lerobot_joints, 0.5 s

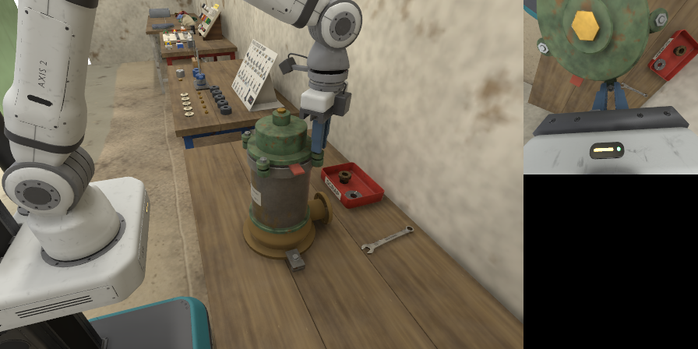R joints 6 19 97 1 64 -137, 574 -53 296, 0 1 -100, 76 65 1, 12. Torso joints 434. Base. Camera 328 -515 582, 21 79 -58, 96 -26 -2
{"j1.pos": 6.1, "j2.pos": 19.4, "j3.pos": 97.0, "j4.pos": 0.7, "j5.pos": 63.8, "j6.pos": -137.1, "grip.pos": 11, "t1.pos": 434.4, "forward.pos": 0.0, "left.pos": 0.0, "turn_left.pos": 0.0}

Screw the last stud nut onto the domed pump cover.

{"j1.pos": 6.1, "j2.pos": 19.5, "j3.pos": 96.8, "j4.pos": 0.6, "j5.pos": 63.9, "j6.pos": -99.5, "grip.pos": 0, "t1.pos": 434.4, "forward.pos": -0.1, "left.pos": 0.0, "turn_left.pos": 0.0}
